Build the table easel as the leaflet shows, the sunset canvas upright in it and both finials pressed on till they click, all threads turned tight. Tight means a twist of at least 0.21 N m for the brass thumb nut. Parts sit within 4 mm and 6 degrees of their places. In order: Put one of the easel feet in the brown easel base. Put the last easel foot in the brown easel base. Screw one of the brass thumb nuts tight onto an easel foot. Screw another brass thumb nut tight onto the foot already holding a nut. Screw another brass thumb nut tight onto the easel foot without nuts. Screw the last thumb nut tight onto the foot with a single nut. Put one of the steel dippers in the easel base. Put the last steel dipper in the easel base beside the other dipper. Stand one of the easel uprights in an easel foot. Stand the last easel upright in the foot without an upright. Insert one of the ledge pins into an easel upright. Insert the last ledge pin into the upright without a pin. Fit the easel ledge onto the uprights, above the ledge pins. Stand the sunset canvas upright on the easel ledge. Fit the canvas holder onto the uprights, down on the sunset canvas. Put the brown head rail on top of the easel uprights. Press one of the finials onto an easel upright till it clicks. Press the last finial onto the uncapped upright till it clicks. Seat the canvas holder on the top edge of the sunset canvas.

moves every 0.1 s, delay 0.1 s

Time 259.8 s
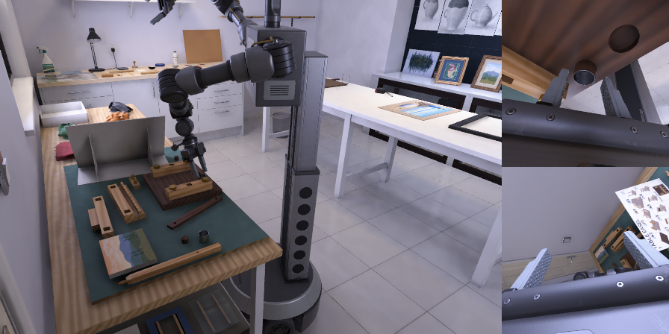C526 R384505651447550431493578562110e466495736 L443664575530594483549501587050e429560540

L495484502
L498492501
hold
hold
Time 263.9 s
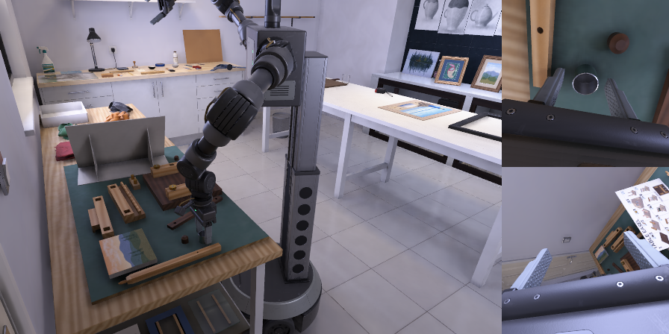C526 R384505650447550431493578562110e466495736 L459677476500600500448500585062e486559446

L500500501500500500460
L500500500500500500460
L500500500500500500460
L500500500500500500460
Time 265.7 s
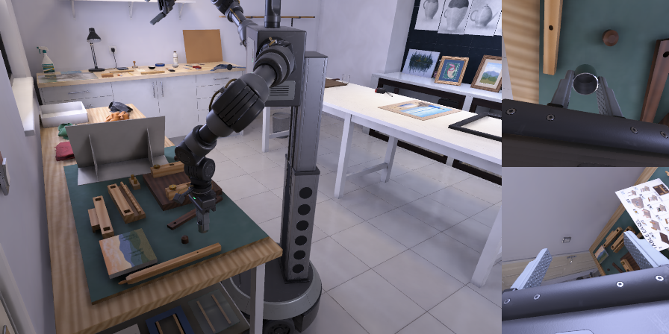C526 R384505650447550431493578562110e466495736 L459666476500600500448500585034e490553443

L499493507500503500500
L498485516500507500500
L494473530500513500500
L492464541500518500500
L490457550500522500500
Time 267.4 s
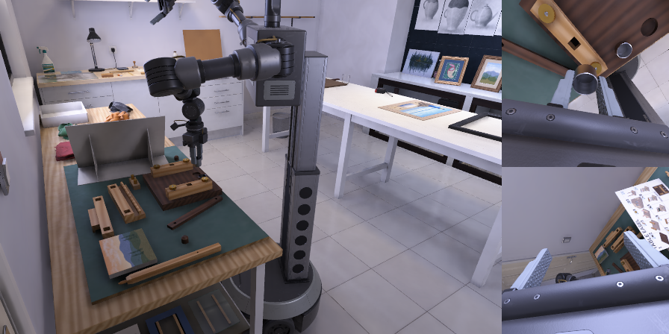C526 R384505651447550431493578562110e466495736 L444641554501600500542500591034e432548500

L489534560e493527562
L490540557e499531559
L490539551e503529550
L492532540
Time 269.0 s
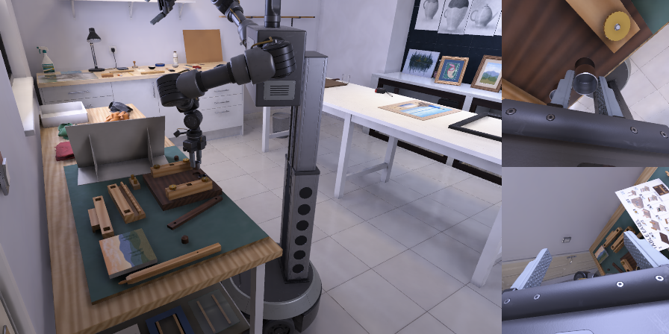C526 R384505651447550431493578562110e466495736 L436663589500600500549500587034e430566536

L500506500
L500506500
L500506500
L500506500
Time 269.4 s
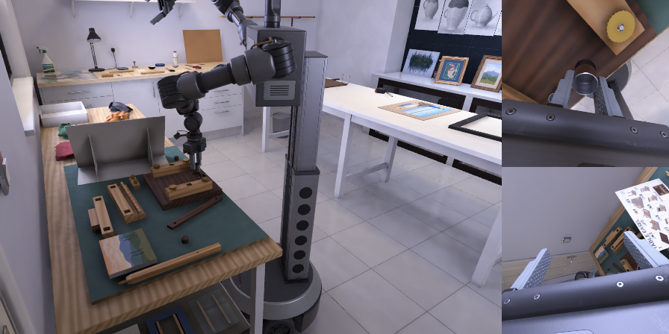C526 R384505651447550431493578562110e466495736 L436666589500600500549500587034e430568536

L500506500
L500506500
L500506500
L500506500
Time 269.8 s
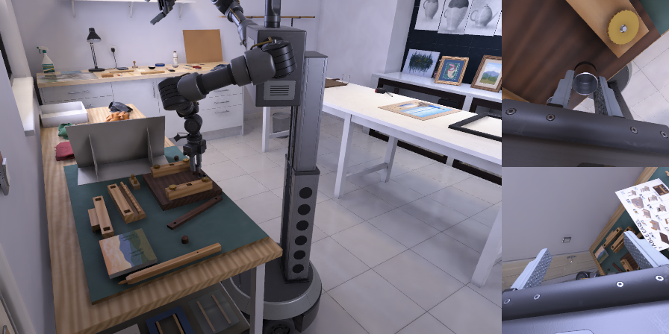C526 R384505651447550431493578562110e466495736 L436669589500600500549500587034e431569537

L501506500
L500506499
L500506499
L500506499
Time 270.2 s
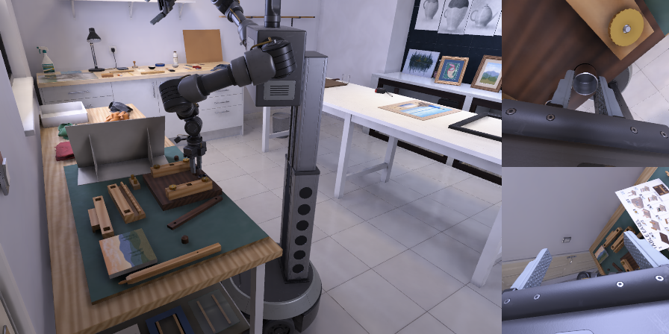C526 R384505651447550431493578562110e466495736 L436671589500600500549500587034e432571537

L500506500
L500504500
L500503500
L500500500
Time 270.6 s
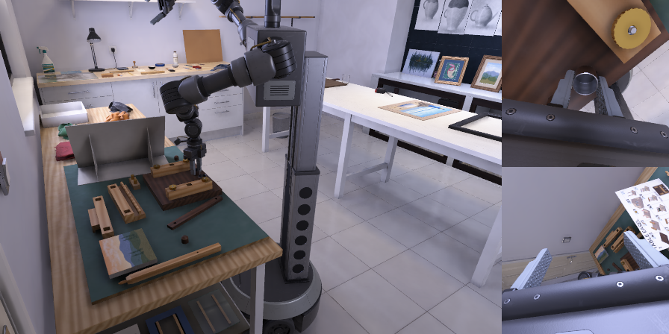C526 R384505651447550431493578562110e466495736 L436673589500600500549500587034e432572537

hold
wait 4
L500500500500500500516
hold
hold
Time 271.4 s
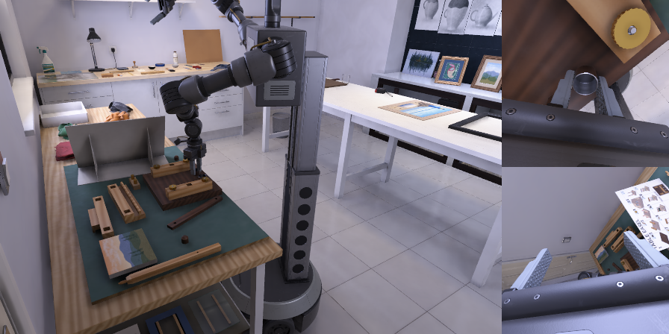C526 R384505651447550431493578562110e466495736 L436673589500600500549500587045e432572537

hold
L501498500
L501492500
L500484500
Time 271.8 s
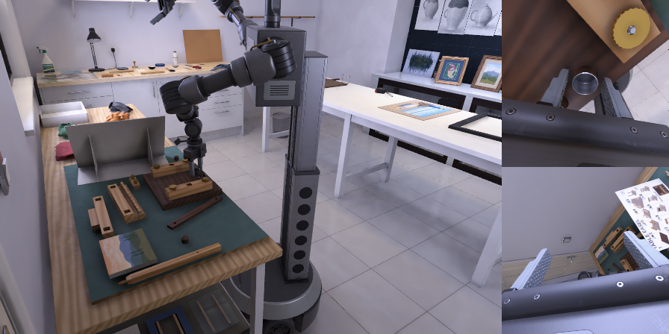C526 R384505651447550431493578562110e466495736 L436672589500600500549500587050e432572537

L500475500
L500472500
L500475500
L500483499
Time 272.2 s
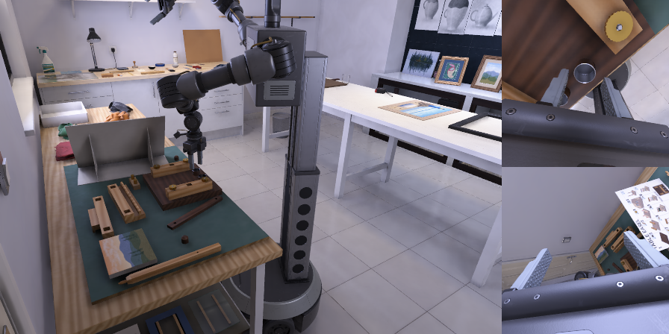C526 R384505651447550431493578562110e466495736 L436662589500600500549500587050e430565536

L500492499
hold
hold
L501496494501495499496
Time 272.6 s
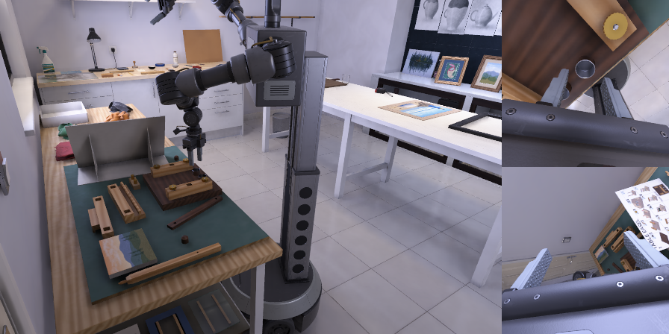C526 R384505651447550431493578562110e466495736 L436660589500600500549500587050e429564535

L502491487501488498500
L502484476501478497500
L503479467501470496500e498487461
L504475460501464495500e498477455
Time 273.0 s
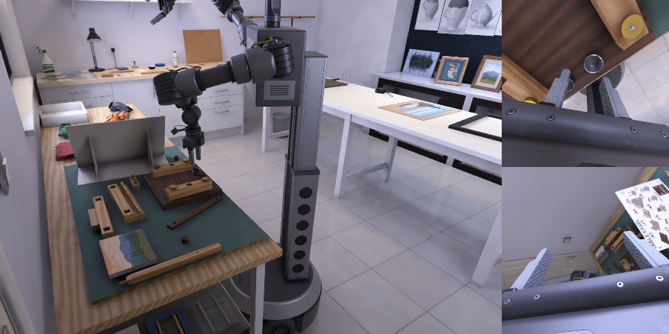C526 R384505651447550431493578562110e466495736 L437656583502600501531498595046e429563530

L504473457501462495500e501475451
L505472457500461494500e505478449
L505472456499460493500e509481447
L505475456499460493500
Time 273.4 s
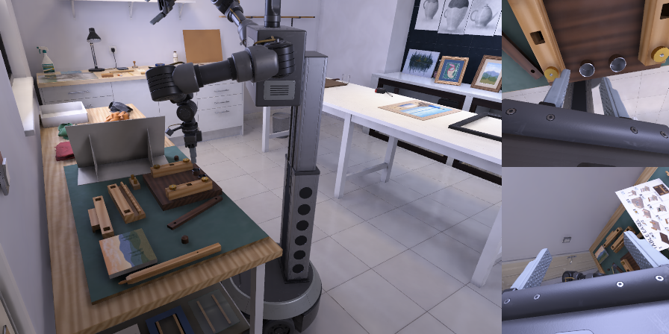C526 R384505651447550431493578562110e466495736 L439644565508600505475497597046e430553506

L504478454498460493500
L504485452498460492500
L505490450497460492500
L505496449497460492500
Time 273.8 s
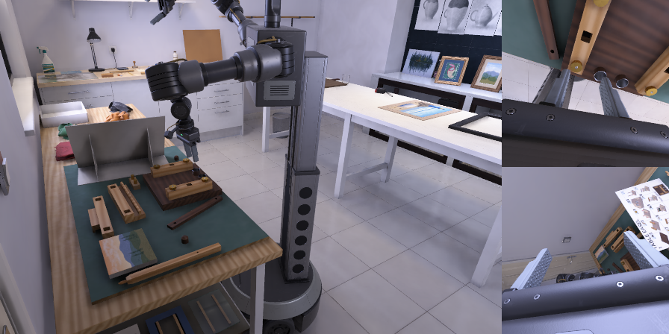C526 R384505651447550431493578562110e466495736 L441638548514599509429504571046e438549485

L505498449496461492500
L505500449495461491500e532496456
L506500449495461490500e532495461
L505500448494461490500e533493463
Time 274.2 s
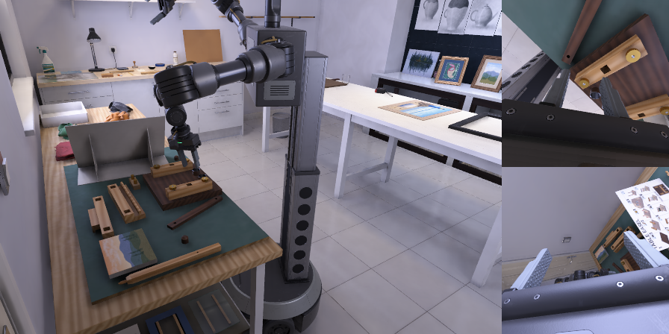C526 R384505650447550431493578562110e466495736 L442637531519598511406514532046e447548472

L505500448494461491500e532491467
L505499448493462491500e529487472
L505499448492462490500e530488475
L505500448492462489500e526493479
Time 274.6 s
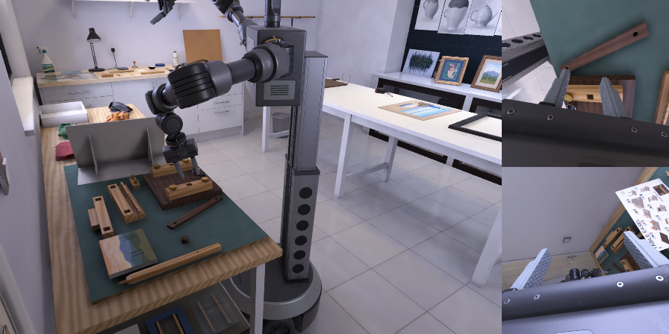C526 R384505650447550431493578562110e466495736 L445637508525596515407528475046e462543457

L505501449492462489500
L505503449491462489500
L505507450490462489500e515496489
L505515453489463488500e507501495
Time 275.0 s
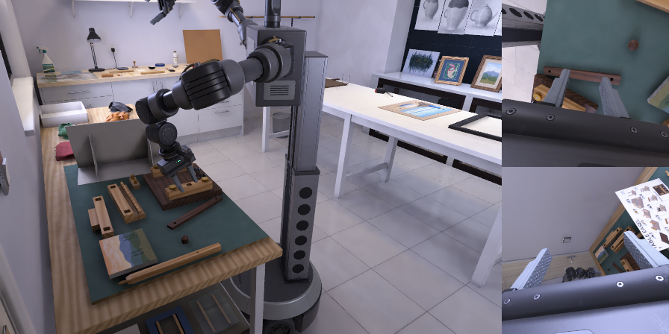C526 R384505651447550431493578562110e466495736 L446638492530594518432534435046e470543451

L504522457489463488500e502507499
L504528460489463488500
L504531460488464488500
L504533461488465487500
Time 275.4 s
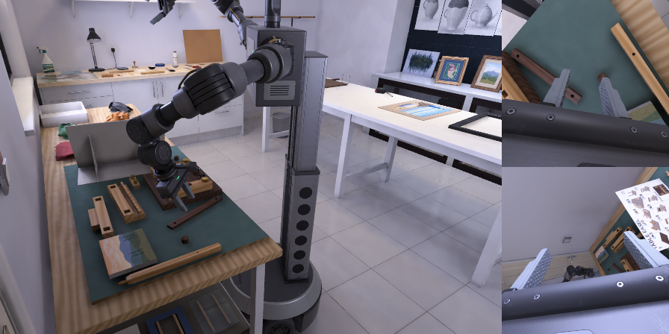C526 R384505651447550431493578562110e466495736 L448646475535591521477531408046e472545450

L504534461487465487500
L504534461486464487500
L505534463486466487500
L507533470488471489500
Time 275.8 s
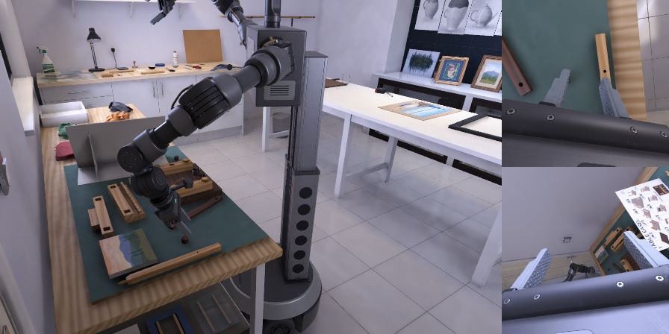C526 R384505650447550431493578562110e466495736 L450661459541588525532512406046e466559457

L507531479491479492500
L507525489494487495500
L507518496
L505510500
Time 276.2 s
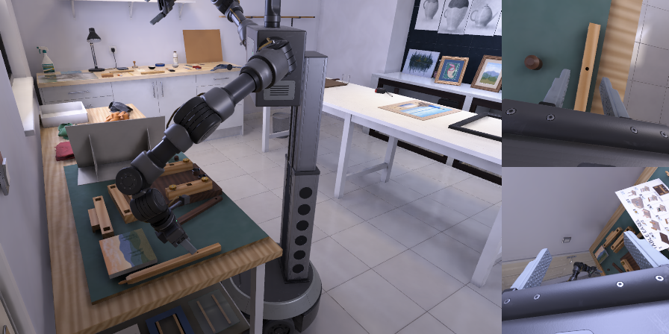C526 R384505650447550432493578562110e466495736 L453671453543586526551500414046e461571465

L503504500499500500500
L500501500
hold
hold
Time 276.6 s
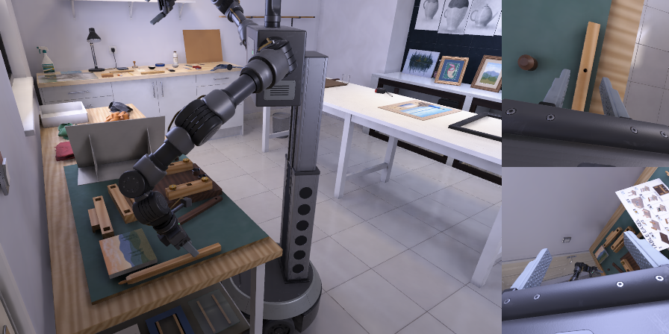C526 R384505650447550431493578562110e466495736 L454672453543586526552500414046e462571465

L501502501
L502504501
L504508503
L506511504501499501500
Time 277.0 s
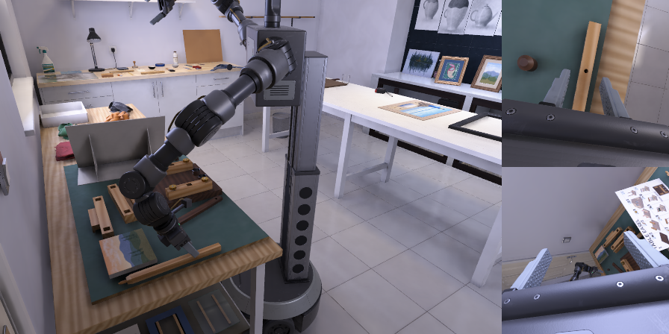C526 R384505651447550431493578562110e466495736 L454673454543586526551499414046e462572465

L507514505
L508514503
L505512503
L504508502
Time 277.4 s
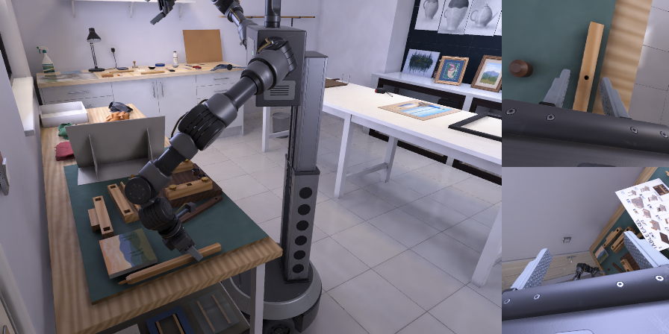C526 R384505650447550431493578562110e466495736 L457678455543586527552501415046e464575465

L502504502
hold
hold
L500500500500500500460
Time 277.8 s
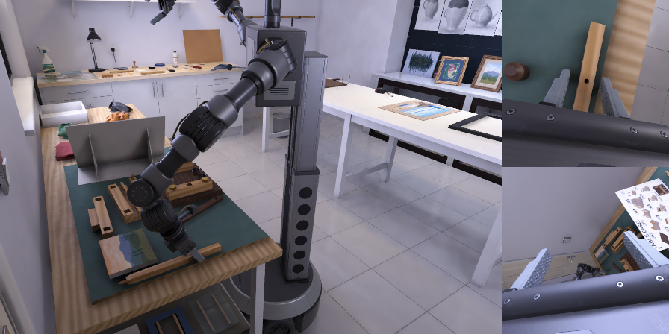C526 R384505651447550431493578562110e466495736 L457679456542587527552501415046e464576465

L500500500500500500460
L500500500500500500460
L500500500500500500473
hold
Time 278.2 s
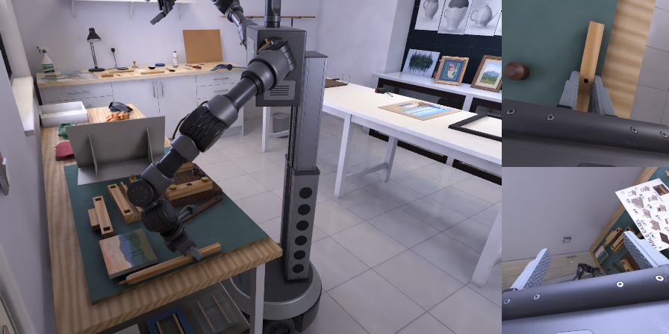C526 R384505651447550431493578562110e466495736 L457679456542587527552501415020e464576465

hold
L500499500
L500494500
L500488500
L500480500e507478483
L500474500
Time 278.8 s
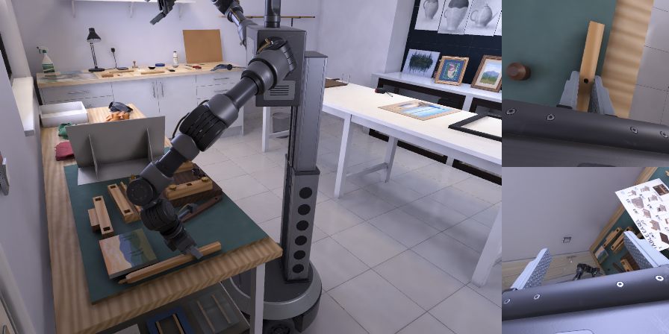C526 R384505650447550431493578562110e466495736 L457678456543586527552500415019e465574464

L500475500
L500481500500500500500
L500490500
L500496500
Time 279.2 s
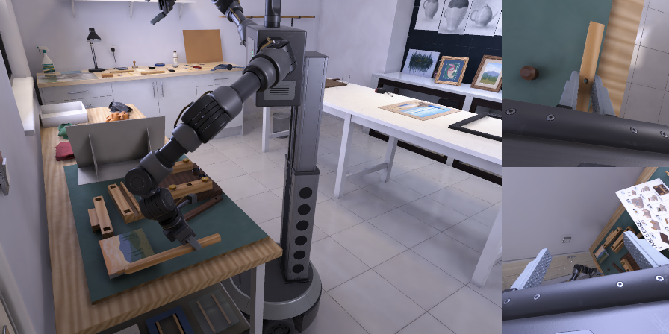C526 R384505651447550431493578562110e466495736 L457669456542587526552501415019e468566458

hold
hold
hold
L498494507501501502500
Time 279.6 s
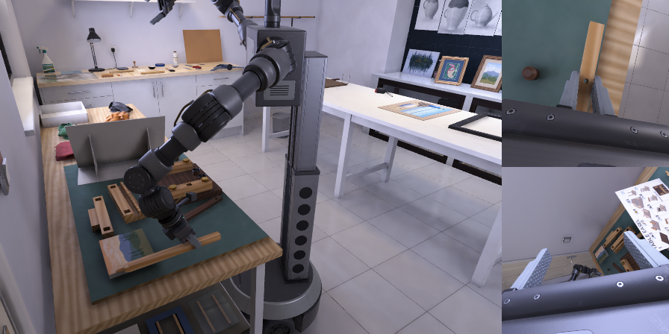C526 R384505650447550431493578562110e466495736 L457668456543587526552500415019e468565457

L495486515503503505500
L491474529506505510500
L489464539509507513500
L486457548510508516500
